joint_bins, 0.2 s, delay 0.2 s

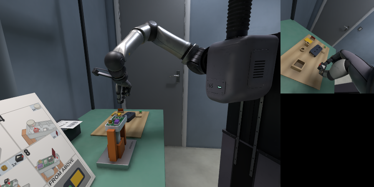R joints 131 25 38 101 114 95 1, 448 -194 174, 14 -12 -98, -60 -80 1, 9, tips 13 24 104, 13 51 106, 6 38 52, -9 36 46. Torso joints 808. Base. Camera 499 407 329, -22 -95 -21, -97 23 -4

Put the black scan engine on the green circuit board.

121 121 131 108 148 135 146 0 128 128 128 128 128 128 128 128 128 128 128 128 128 128 128 128
